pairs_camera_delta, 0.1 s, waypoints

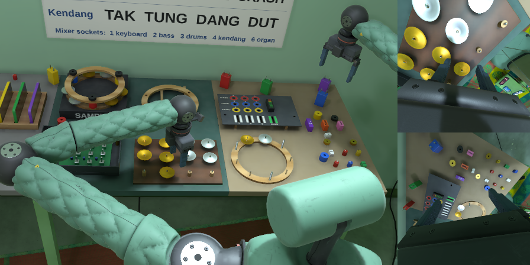R 493 -223 1634, -10 73 67, 66 56 -51, 110. L -70 82 1530, -9 74 67, 49 62 -61, 60. Base. Camera 1166, 10 -74 -67

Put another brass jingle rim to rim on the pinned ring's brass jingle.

R: position x=+0 y=+0 z=+0 rotation rx=-0.3 ry=+0.1 rz=-0.2 | L: position x=-20 y=+10 z=-8 rotation rx=-0.1 ry=-0.5 rz=-0.2 | base forward=+0 left=+0 turn_left=+0.0
